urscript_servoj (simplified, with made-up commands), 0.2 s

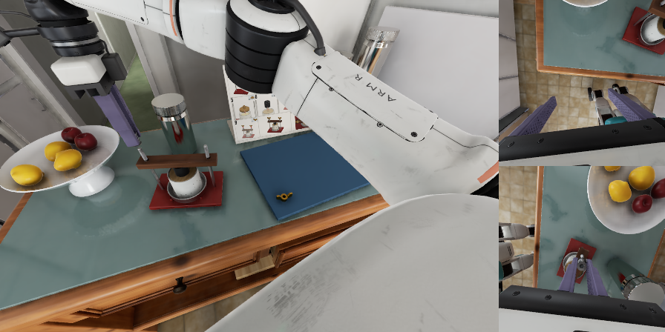R joints 108 -8 -91 37 104 -102 -31, 555 17 213, 0 0 -100, 98 -22 0, 21. L joints -22 125 45 118 -53 89 -132, 347 272 229, 0 0 -100, 0 -100 0, 128. Torso joints 386. Base. Head -31 46. Camera 139 -41 456, 59 -36 -72, -52 -86 0
right: servoj([1.8872, -0.1323, -1.5938, 0.6517, 1.8170, -1.7832, -0.5412])
right: rq_move(213)
left: servoj([-0.3850, 2.1895, 0.7825, 2.0654, -0.9282, 1.5491, -2.2971])
left: rq_move(0)
set_torso([0.386])
set_base([0.000, 0.000, 0.0000])
set_head([-0.5415, 0.8045])

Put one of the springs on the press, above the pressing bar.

right: servoj([1.8679, -0.1187, -1.5951, 0.6842, 1.8077, -1.7652, -0.5251])
right: rq_move(221)
set_base([0.000, 0.000, -0.0002])
